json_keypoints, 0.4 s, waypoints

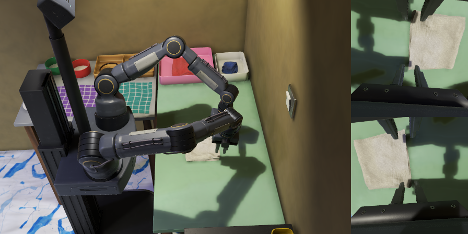R 555 8 47, -18 10 -98, 98 -2 -18, 24. L 556 127 47, -19 -4 -98, -98 2 19, 24. Base. Camera 440 -1176 1368, -5 73 -68, 100 1 -6
{"right": {"points": [575.6, -3.3, 164.8, 532.9, 9.0, 51.2, 576.3, 8.0, 43.3]}, "left": {"points": [578.1, 132.4, 165.0, 534.1, 127.4, 51.3, 577.4, 126.7, 43.1]}, "base": [0.0, 0.0, 0.000]}

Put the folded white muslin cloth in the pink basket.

{"right": {"points": [564.5, -3.1, 182.3, 531.0, 8.9, 65.6, 574.9, 7.9, 61.3]}, "left": {"points": [566.9, 132.5, 182.6, 532.1, 127.3, 65.7, 575.9, 126.6, 61.0]}, "base": [0.5, 0.0, 0.000]}
